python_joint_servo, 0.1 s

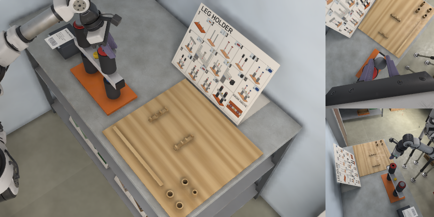R joints -68 97 65 89 75 97 18, 764 162 1120, 23 -25 -94, -70 -71 1, 33. Torso joints 632. Camera 324 -583 2039, 37 41 -83, 74 -67 0
arm.servo_j([-1.187, 1.696, 1.127, 1.551, 1.311, 1.691, 0.322])
arm.gripper.move(0.033)
torso.move(0.632)

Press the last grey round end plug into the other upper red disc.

arm.servo_j([-1.191, 1.702, 1.134, 1.440, 1.329, 1.709, 0.429])
arm.gripper.move(0.023)
